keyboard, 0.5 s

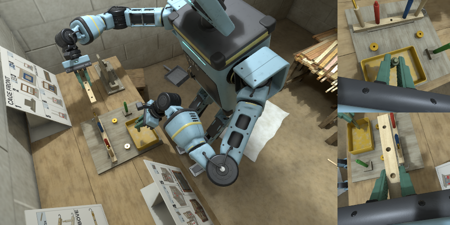R -367 683 657, 32 76 -56, -88 1 -48, 21. L -127 760 495, -65 76 0, 0 0 100, 13. Base. Camera 886, 1 81 59, 100 -1 0

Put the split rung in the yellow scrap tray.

R> x21 L> d54 f1 w7 e7 x1
